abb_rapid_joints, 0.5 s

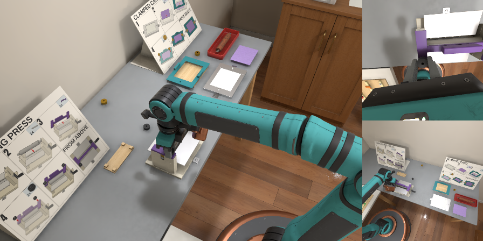R joints 4 -14 117 0 77 167, 505 -30 929, 0 0 -100, 15 -99 0, 26. Camera 176 519 1795, 31 -59 -75, -89 -46 -1
MoveAbsJ [3.8,-14.3,116.7,-0.1,77.3,167.4], vmax, fine, tool0;
g_MoveTo 25.6;

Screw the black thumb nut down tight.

MoveAbsJ [3.9,-14.3,116.7,-0.1,77.3,165.7], vmax, fine, tool0;
g_MoveTo 40.6;
